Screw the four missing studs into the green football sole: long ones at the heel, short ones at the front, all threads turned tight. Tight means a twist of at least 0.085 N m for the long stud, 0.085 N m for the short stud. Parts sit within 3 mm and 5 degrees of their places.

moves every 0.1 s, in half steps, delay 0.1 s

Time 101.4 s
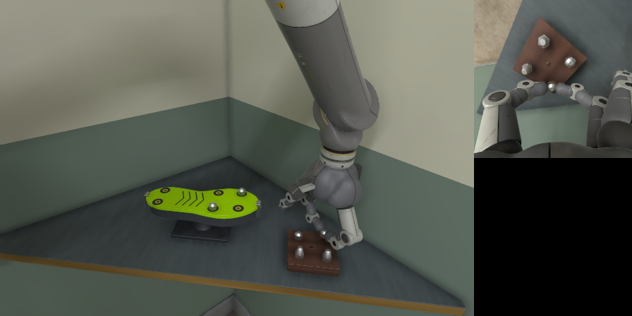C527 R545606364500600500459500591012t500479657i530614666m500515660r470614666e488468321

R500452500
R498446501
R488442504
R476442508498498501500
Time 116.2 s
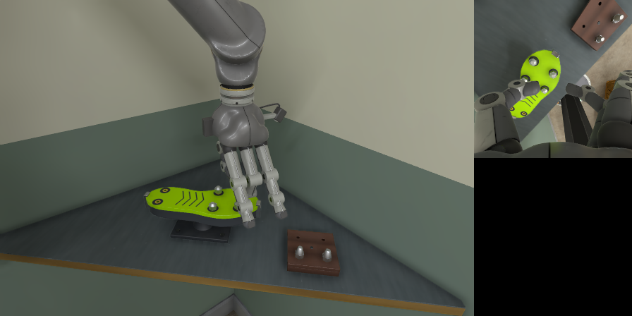C527 R499581372500600500537500407044t500465658i530622660m500533660r470620661e431445349

Rt500477517i500503497m500525517r500503497
Rt500456519m500544518
Rt500455511m500546509
Rm500530501r500503497
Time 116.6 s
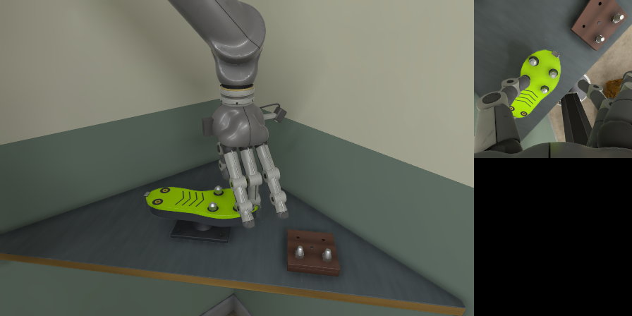C527 R499581372500600500537500407128t500425679i530625657m500577680r470619662e431445349

Rt500482497m500514499r500503497
Rr500503497
Rm500501500r500503497
Rt500502500m500495500r500507494
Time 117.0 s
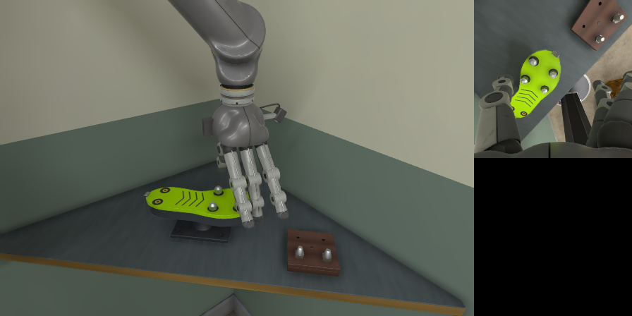C527 R499581372500600500537500407152t500408676i530625657m500591678r470617664e431445349

R500500500500494500500t500511500m500487500r500508493
R500502500500486500500t500511499
R500502500500474500500t500510499m500490499
R500502500500460500500t500508499m500490499
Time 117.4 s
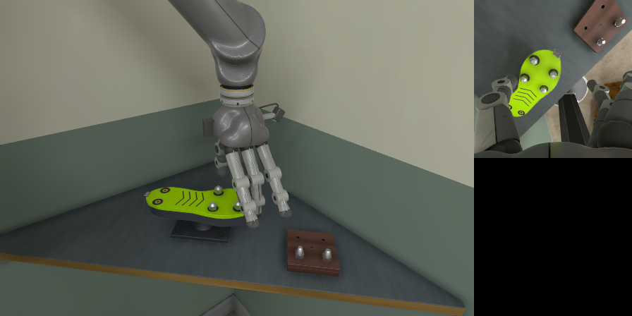C527 R499582373500600500548500412133t500420676i530625657m500577679r470621660e432445348

R500502500500446500500t500507500m500489500
R500502500500434500500t500507500m500488500
R502502499500420500500t500507500m500488500
R502502499500406500500t500507500m500489500
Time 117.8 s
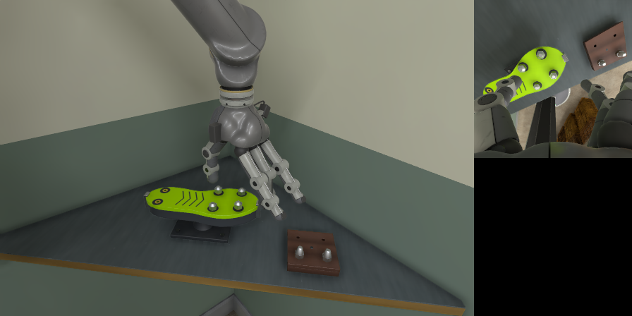C527 R499582373500600500585500447110t500428676i530625657m500562678r470621660e437442343

R500502500500398500500t500508500m500488500
R500500500501394502500t500508500m500488500
R499500498501392502500t500509500m500488500
R500502497500392500500t500509500m500488500
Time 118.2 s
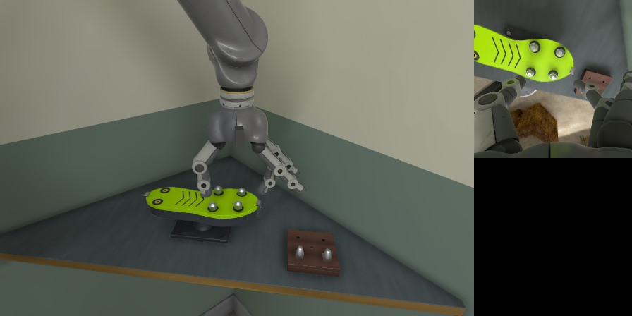C527 R499583372500600500596500527087t500437676i530625657m500548678r470621660e445439336

R500502500500392500500t500510500m500488500e526496475
R500502500500394500500t500510500m500488500
R500502500500392500500t500509500m500488500
R502502499500392500500t500511500m500488500
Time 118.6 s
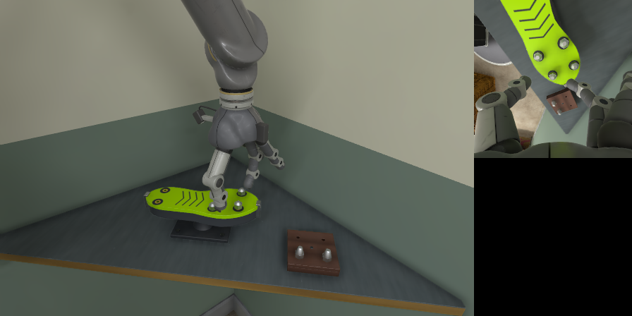C527 R499583373500600500544500590062t500448676i530625657m500533678r470621660e452439330

R500502500500392500500t500511500m500495500
R500502500500392500500t500512500m500494500
R500504500500392500500t500512500
R499508498498394501500t500513499
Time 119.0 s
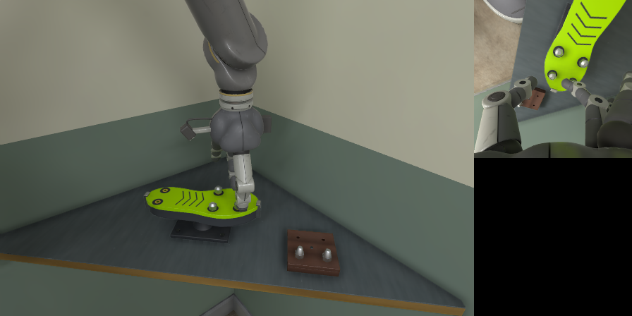C527 R499584373501600500461500592041t500461677i530625657m500525678r470622660e459439324

R500512500498398501500t500513499
R500514500501402502500t500503499i500499501m500495499e529510485
R502516499501414502500t500503500i500500501m500499500e526512488
R500518500500428500500t500502499m500497499e524514489
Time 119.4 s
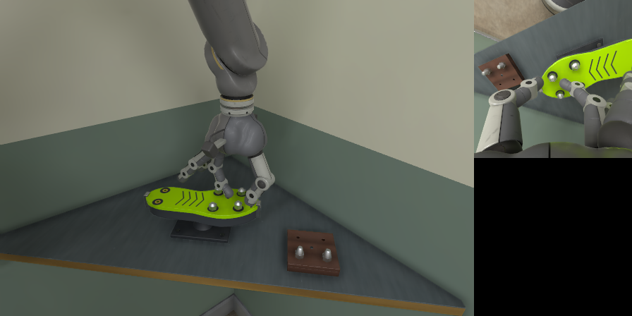C527 R499587372500600500409500540029t500469676i530625657m500522678r470622660e465441320

R500518500500442500500t500507498i500496503m500492497r500500499
R500514500500456500500t500501500i500499500m500501500r500503497
R500508500502470499500t500503500i500500499m500496499r500502498
R500506500500482500500t500501501i500503497m500506502r500503497
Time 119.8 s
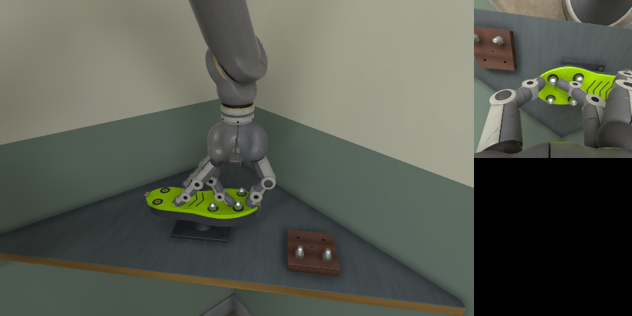C527 R499590373500600500400500505023t500473675i530619662m500519677r470620662e469444319

R500504500500492500500i500503497r500503497
Ri500503497r500503497
Rr500507494
hold
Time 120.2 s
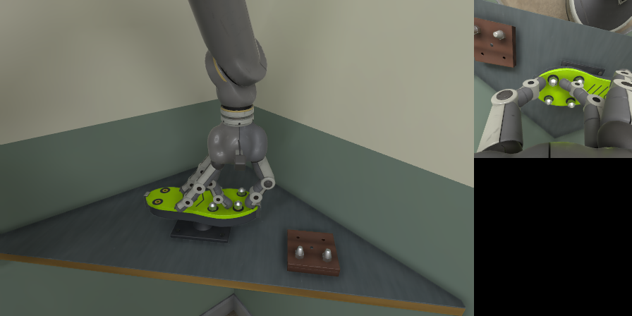C527 R499591373500600500400500501025t500474676i530616665m500523678r470619662e470444319

Rt500504500i500509492m500496500
R500500500500502500500m500495500
Rt500504500m500495500
R500500500500504500500t500504500m500495500
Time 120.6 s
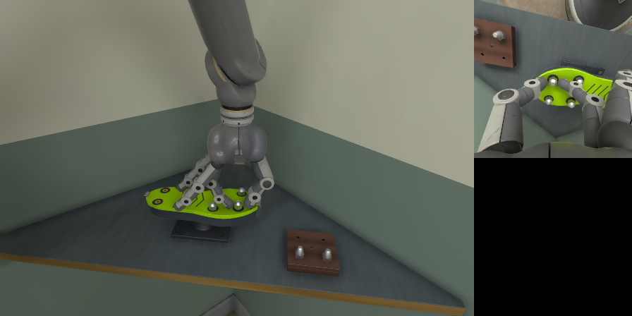C527 R499590373500600500400500502018t500477676i530620661m500519678r470625657e470444319

R500500500500506500500t500504500m500495500
R500500500500510500500t500504500m500495500
R502502499500518500500t500501500m500500499
R502502499500538500500t500502499i500503497m500495498r500499501
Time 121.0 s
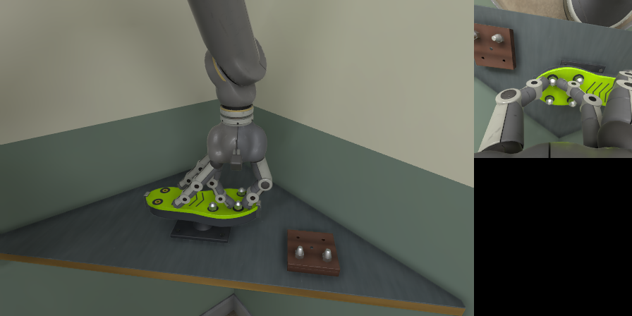C527 R499590373500600500401500511013t500480676i530620661m500517679r470625657e469444319

R500502500500562500500t500502499i500499500m500494498r500495504
R500502500500582500500i500498502m500493498r500493506
R500502500500594500500i500499501r500494505
R500502500500600500500t500502499i500500499r500493505
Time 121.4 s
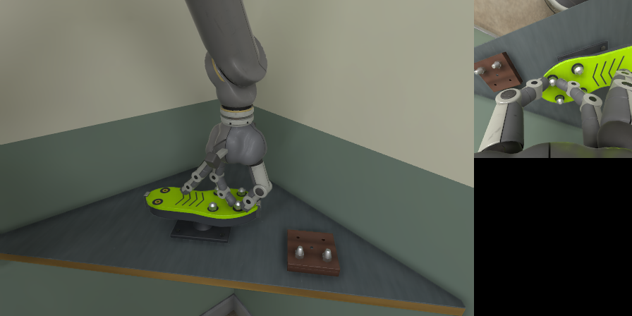C527 R499591373500600500424500565012t500480675i530616664m500516678r470619662e465443324

R502500499500602500500i500499500
R502500499500602500500i500498501m500495498r500495504
R500500500500600500500i500493505r500494504e469498531
R499500498500600500500r500496503
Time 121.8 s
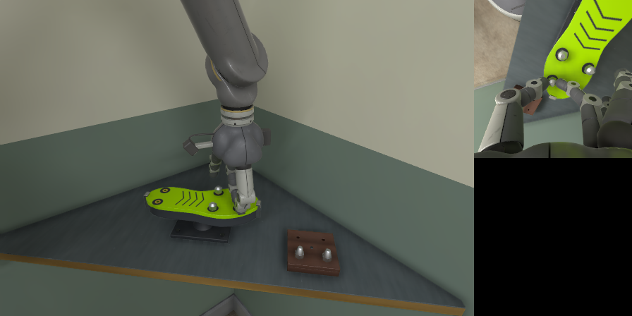C527 R500591373500600500494500600012t500480675i530613666m500516678r470612667e458442330

R499500498500600500500r500499501
R499500498500602500500r500499500
R499502498500600500500r500501499
R499502498500600500500i500499500r500501499
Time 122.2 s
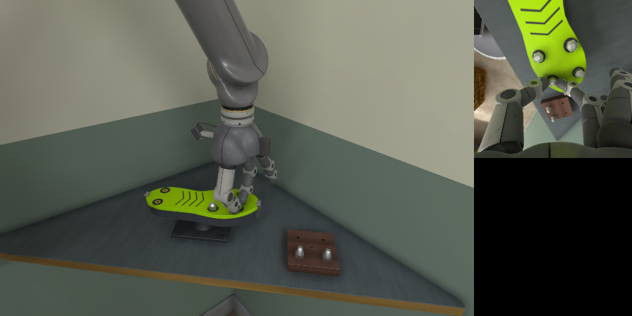C527 R500591372500600500566500575012t500480675i530609669m500516678r470609669e452443336

R499500498500602500500r500498501
R498502501500600500500
R498502501500600500500e464512535
R498500501500600500500
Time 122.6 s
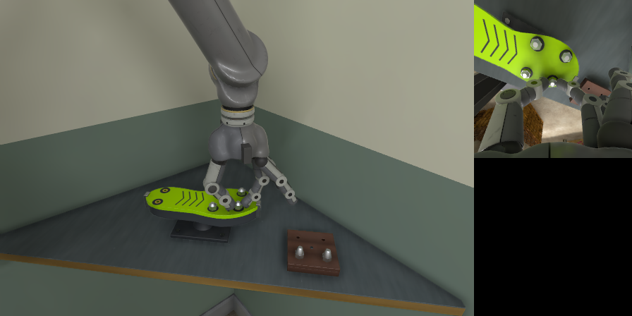C527 R500591372500600500600500505012t500480675i530608669m500516678r470608669e445445343

R498502501500600500500
R498502501500600500500
R498500501500600500500
R498500501500600500500
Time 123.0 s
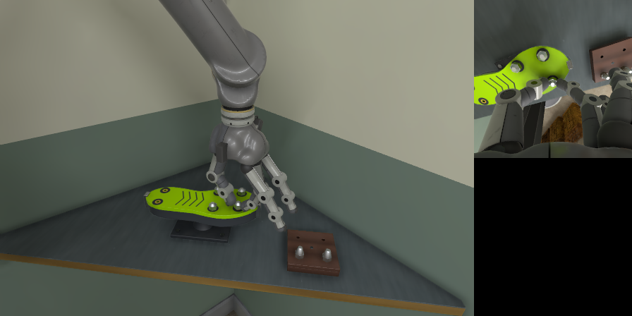C527 R500591372500600500574500433012t500480675i530608669m500516678r470608670e437448350

R498502501500600500500
R498502501500600500500
R498502501500600500500e457534535
R498500501500602500500
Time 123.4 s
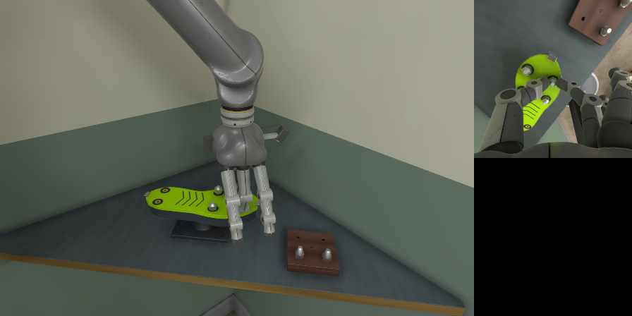C527 R499591372500600500505500400012t500480675i530608669m500516678r470608670e429454357

R498500501500602500500
R500502500500600500500
R500502500498600501500
R501502502498600501500
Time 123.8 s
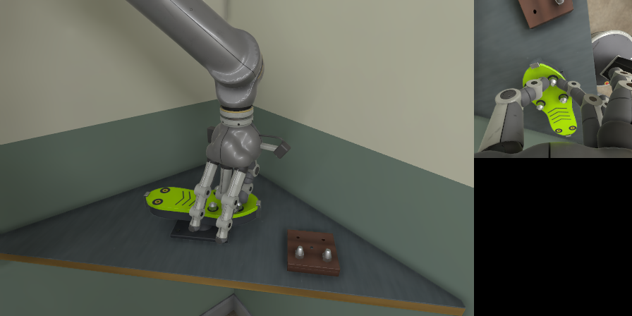C527 R499591372500600500432500426012t500480675i530608669m500516678r470608670e420463363

R501502502500594500500
R500500500500558500500
R500500500500518500500
hold
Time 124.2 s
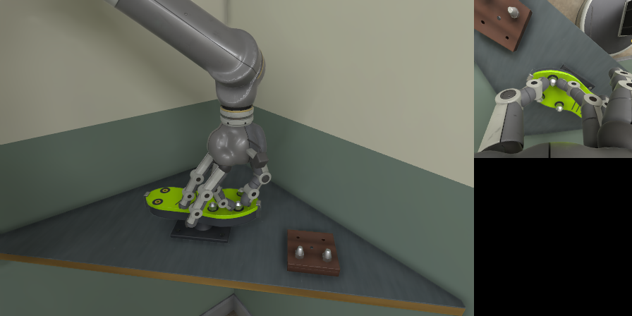C527 R499591372500600500407500464012t500481675i530608669m500516678r470608670e416469367

hold
R500500500500496500500t500501500m500497499
R500500500500490500500t500501500m500500501
R500500500500478500500t500498500m500502500
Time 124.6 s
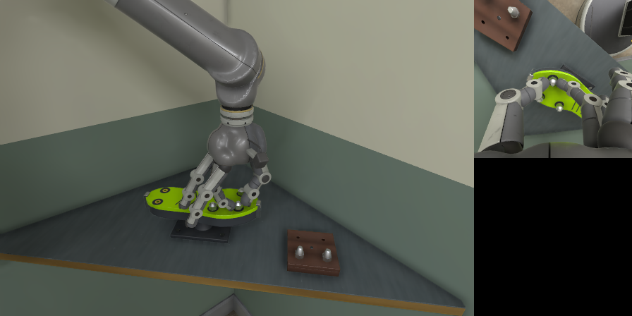C527 R499591372500600500408500461013t500480675i530608669m500517678r470608670e416468366

R500500500500464500500t500497500m500503500
R500500500500446500500t500496500m500504500
R500500500500428500500t500498500m500503500
R502500499500414500500i500502499m500503500r500502499
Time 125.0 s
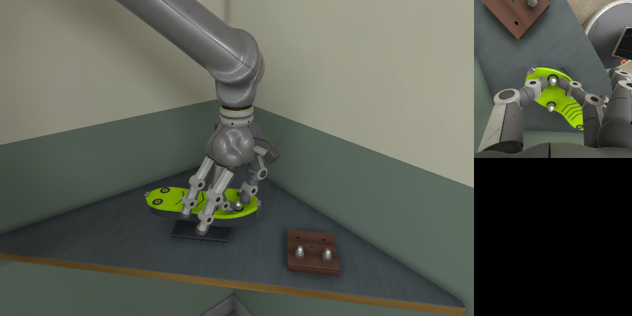C527 R499591373500600500432500427019t500477675i530608669m500520678r470608670e420463363

R502500499500404500500i500506497m500503500r500506496
R502500499500400500500i500505497r500505497
R499500498500398500500
R499500498500398500500t500499500i500502498r500502498
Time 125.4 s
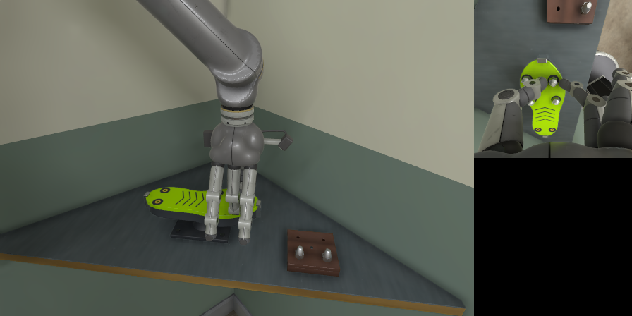C527 R499591372500600500502500400021t500477675i530613667m500522678r470613666e428455357

R500500500500400500500r500502498
R502500499500400500500i500503498r500503498
R500500500500400500500
R499500498500400500500i500502498r500502498
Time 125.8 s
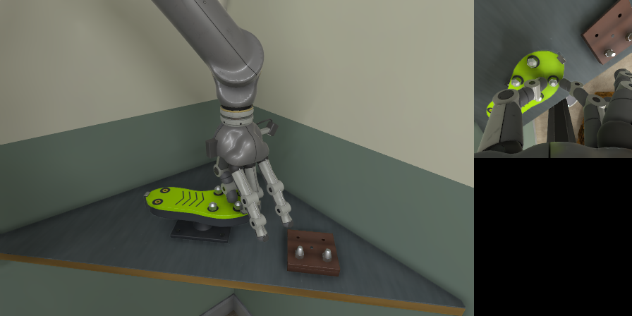C527 R499591372500600500572500431022t500477675i530616664m500522678r470616664e436449350

R499500498500398500500i500502498r500502498e532484473
R500500500501400502500
R500500500498400501500i500504497r500504497
R502500499500400500500
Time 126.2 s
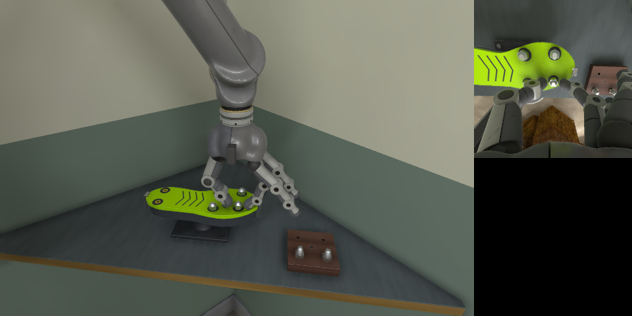C527 R499591372500600500600500503022t500477675i530618662m500522678r470618662e444445343

R502500499500400500500i500504497r500503498
R502500499500400500500t500499501
R500500500500400500500r500501499
R500500500500400500500
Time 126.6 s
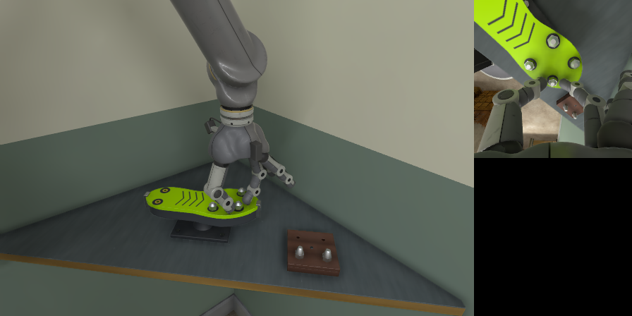C527 R499590372501600500569500573023t500476676i530622659m500522678r470622660e451443336

R500500500498400501500
R500500500498400501500
R500500500501400502500
R500500500501400502500r500501499e526500475
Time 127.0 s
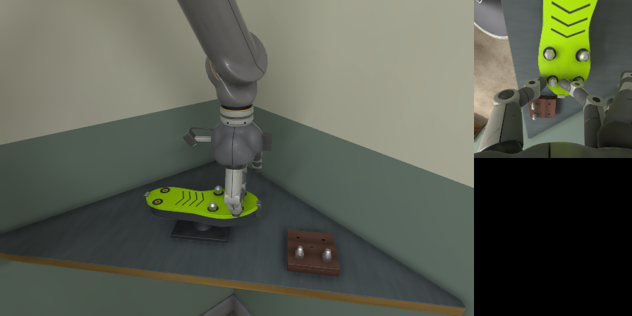C527 R499591373500600500497500600023t500476676i530622659m500522678r470622659e458442330

R502500499500400500500i500501499r500502499
R500500500500400500500i500502498r500502498
R500500500500400500500
R500500500500400500500i500502499r500501499
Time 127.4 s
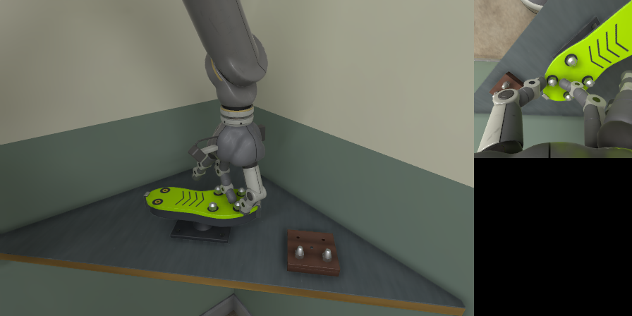C527 R499591372500600500427500568023t500476676i530623658m500522678r470623658e464443324

R500500500500400500500
R500500500500400500500
R500502500501400502500
R500502500501400502500
